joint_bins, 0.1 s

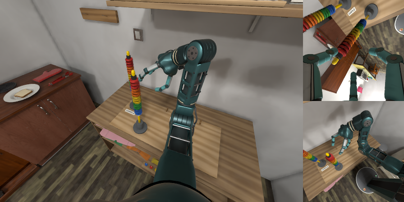R joints -5 64 109 49 -114 -139, 499 211 481, -15 65 -75, -92 -37 -14, 90, tips 0 -53 152, 46 26 152, -46 27 153. Torso joints 654. Base. Head 23 45. Camera 105 33 772, 65 28 -70, 40 -92 0

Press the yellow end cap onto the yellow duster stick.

133 124 130 127 131 128 155 128 128 128 128 128 128 128 128 128 128 128 128 128 128 128
